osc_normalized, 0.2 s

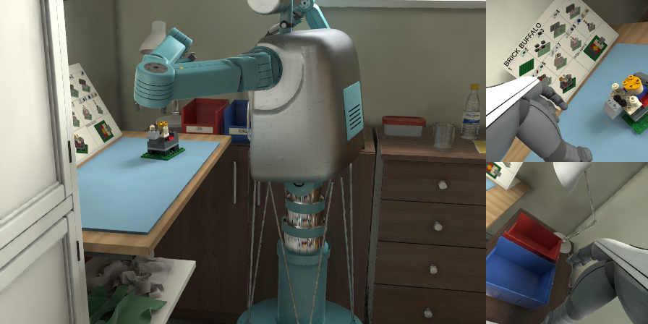R 300 -468 284, 0 0 -100, 100 0 0, 96, tips 15 -12 123, 21 106 124, 4 106 125. L 411 245 188, 0 0 -100, -100 -5 0, 47, tips 15 -4 124, 15 -89 124, 6 -44 74. Base. Camera -590 1696 557, 41 -86 -29, -90 -43 0

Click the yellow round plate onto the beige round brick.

done
